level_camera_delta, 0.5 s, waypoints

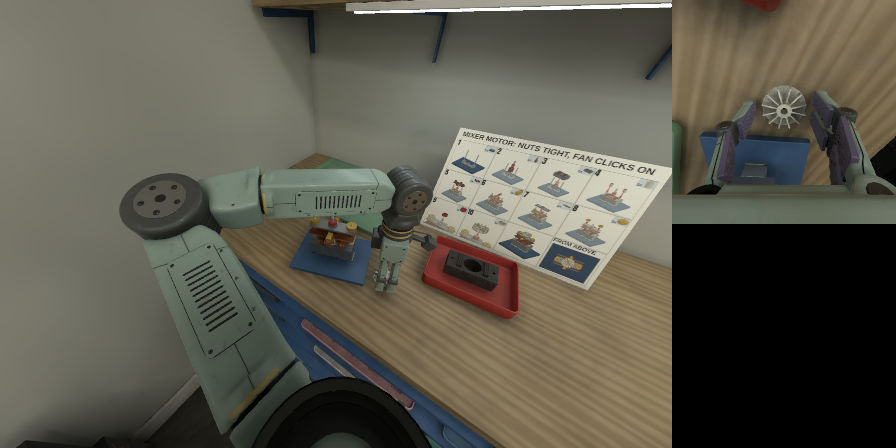R 124 467 335, 0 100 0, -21 0 -98, 66. Base. Head 3 42. Camera 1350, 0 67 74, 100 0 0

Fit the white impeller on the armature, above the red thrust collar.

R500502500500500500474 B500500500
